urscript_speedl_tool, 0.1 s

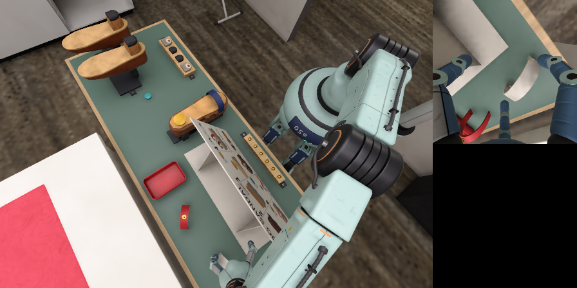R 112 678 -125, 16 96 21, -60 26 -76, 113, tips 0 -65 147, 56 32 147, -56 32 146. Base. Camera 746, 7 94 35, 100 -7 0

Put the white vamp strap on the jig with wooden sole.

speedl(in_tool([-0.001, 0.019, 0.074, 0.00, 0.00, 0.00]), a=5)
rq_move(50)
set_thumb([0.000, 0.000, 0.000])
set_index([0.000, 0.000, 0.000])
set_middle([0.000, 0.000, 0.000])
set_base([0.000, 0.000, 0.00])
